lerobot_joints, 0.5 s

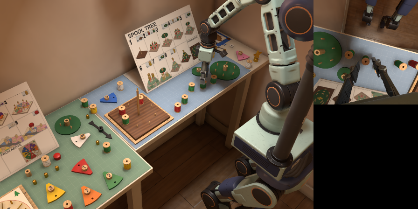R joints 20 29 12 114 -10 39 -32, 464 -70 69, -1 0 -100, -51 86 1, 46. Torso joints 332. Base. Camera -345 927 1125, 54 -46 -70, -65 -76 0
{"j1.pos": 19.5, "j2.pos": 29.4, "j3.pos": 12.4, "j4.pos": 113.7, "j5.pos": -9.6, "j6.pos": 38.7, "j7.pos": -31.8, "grip.pos": 33, "t1.pos": 332.4, "forward.pos": 0.0, "left.pos": 0.0, "turn_left.pos": 0.0}

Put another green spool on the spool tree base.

{"j1.pos": 18.8, "j2.pos": 32.3, "j3.pos": 11.5, "j4.pos": 114.3, "j5.pos": -10.6, "j6.pos": 35.2, "j7.pos": -31.0, "grip.pos": 33, "t1.pos": 332.4, "forward.pos": 0.0, "left.pos": 0.0, "turn_left.pos": 0.0}
